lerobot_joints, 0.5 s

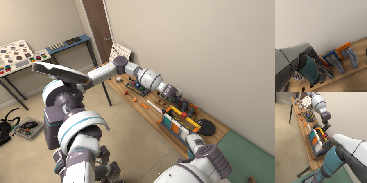R joints 72 122 -49 116 141 -57 -56, 431 -568 344, 0 0 -100, 71 70 0, 119, tips 21 -14 152, 30 130 154, 6 130 154. L joints 118 4 -103 83 53 -83 100, 799 -188 133, 3 2 -100, -97 -25 -4, 18, tips 21 -31 153, 23 -85 155, 9 -55 93. Torso joints 442. Camera 105 -689 1065, 39 62 -68, 78 -61 -11
{"right_j1.pos": 71.7, "right_j2.pos": 122.1, "right_j3.pos": -49.3, "right_j4.pos": 115.6, "right_j5.pos": 140.6, "right_j6.pos": -56.6, "right_j7.pos": -56.3, "right_grip.pos": 100, "right_thumb_x.pos": 21.4, "right_thumb_y.pos": -13.7, "right_thumb_z.pos": 151.9, "right_index_x.pos": 29.9, "right_index_y.pos": 129.7, "right_index_z.pos": 153.6, "right_middle_x.pos": 5.8, "right_middle_y.pos": 130.3, "right_middle_z.pos": 154.5, "left_j1.pos": 118.0, "left_j2.pos": 4.4, "left_j3.pos": -102.8, "left_j4.pos": 83.0, "left_j5.pos": 53.4, "left_j6.pos": -82.5, "left_j7.pos": 99.8, "left_grip.pos": 15, "left_thumb_x.pos": 21.3, "left_thumb_y.pos": -31.1, "left_thumb_z.pos": 153.2, "left_index_x.pos": 22.7, "left_index_y.pos": -85.2, "left_index_z.pos": 155.2, "left_middle_x.pos": 8.8, "left_middle_y.pos": -54.6, "left_middle_z.pos": 92.7, "t1.pos": 441.8}

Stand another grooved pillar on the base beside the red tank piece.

{"right_j1.pos": 71.8, "right_j2.pos": 122.1, "right_j3.pos": -49.2, "right_j4.pos": 115.5, "right_j5.pos": 140.7, "right_j6.pos": -56.6, "right_j7.pos": -56.2, "right_grip.pos": 100, "right_thumb_x.pos": 21.2, "right_thumb_y.pos": -13.5, "right_thumb_z.pos": 151.9, "right_index_x.pos": 30.0, "right_index_y.pos": 129.5, "right_index_z.pos": 153.6, "right_middle_x.pos": 5.7, "right_middle_y.pos": 130.2, "right_middle_z.pos": 154.5, "left_j1.pos": 118.5, "left_j2.pos": 4.3, "left_j3.pos": -103.6, "left_j4.pos": 83.1, "left_j5.pos": 53.7, "left_j6.pos": -82.0, "left_j7.pos": 100.3, "left_grip.pos": 15, "left_thumb_x.pos": 21.2, "left_thumb_y.pos": -31.2, "left_thumb_z.pos": 153.2, "left_index_x.pos": 22.6, "left_index_y.pos": -85.1, "left_index_z.pos": 155.1, "left_middle_x.pos": 8.8, "left_middle_y.pos": -53.9, "left_middle_z.pos": 92.0, "t1.pos": 441.0}
